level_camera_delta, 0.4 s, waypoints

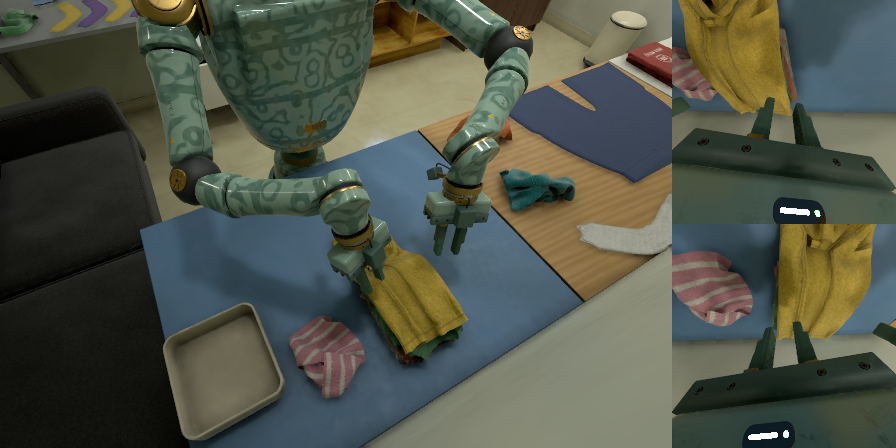R 82 588 266, 32 92 -24, 68 -5 73, 26. L 241 589 340, 0 91 -41, 99 5 10, 27. Base. Camera 746, 2 83 56, 100 -2 0

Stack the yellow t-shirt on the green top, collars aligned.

R459503593502445520503 L446502588516555490501 B500500500
